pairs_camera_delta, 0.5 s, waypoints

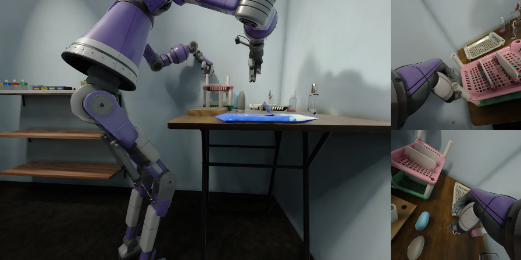R 286 -257 884, 0 99 16, 36 -15 92, 24, tips 15 27 124, 24 66 125, 7 66 125, -10 40 66. L 87 -391 1262, 0 99 14, -99 2 -11, 14, tips 15 -31 124, 23 -59 125, 6 -60 125, -11 -43 56. Base. Camera 806, 0 -99 -16

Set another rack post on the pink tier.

R: grip=+1 thumb thumb_x=+0 thumb_y=+0 thumb_z=+0 index index_x=+0 index_y=+0 index_z=+0 middle middle_x=+0 middle_y=+0 middle_z=+0 ring ring_x=+0 ring_y=+0 ring_z=+0 | L: position x=+0 y=+8 z=+1 grip=-14 thumb thumb_x=+2 thumb_y=-18 thumb_z=-6 index index_x=-2 index_y=+10 index_z=-3 middle middle_x=+0 middle_y=+9 middle_z=-4 ring ring_x=+0 ring_y=+0 ring_z=+0 | base forward=+0 left=+0 turn_left=+0.0
